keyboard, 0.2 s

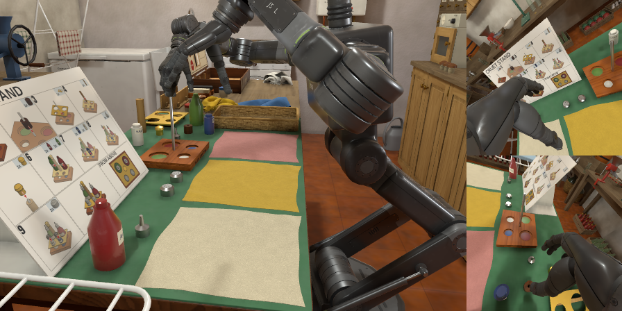R -166 234 1195, 24 96 -14, -62 5 -78, 68, tips 15 6 125, 23 90 126, 6 88 125, -10 40 66, -21 39 59. L -70 149 769, 0 100 0, 100 0 3, 96, tips 15 12 123, 21 -106 124, 4 -106 125, -13 -107 122, -28 -104 102. Base. Camera 385, 0 36 93, 100 0 0

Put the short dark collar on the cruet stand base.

R> d2 f6 w9 k2 q6 l1 x13 thumb 0 12 -1 index 0 -4 0 middle 0 -6 0 ring 0 0 -3 little 0 0 -1
